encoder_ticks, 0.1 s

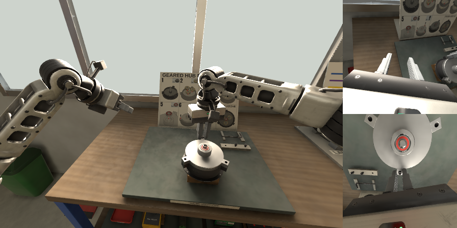R joints 94 17 -89 71 -87 93 -143, 526 -67 124, 0 0 -100, -29 96 0, 14. L joints 53 45 -26 112 -122 88 18, 536 218 215, 65 -28 -71, -39 -92 0, 44. Torso joints 404. Base. Camera 130 9 441, 86 8 -51, 10 -100 0
3116,2237,1030,2851,1057,3102,421,14,2648,2557,1747,3323,659,3048,2253,44,404,0,0,2048

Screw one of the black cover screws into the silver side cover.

3116,2237,1030,2851,1056,3102,421,1,2648,2557,1747,3323,659,3048,2253,44,404,0,0,2048
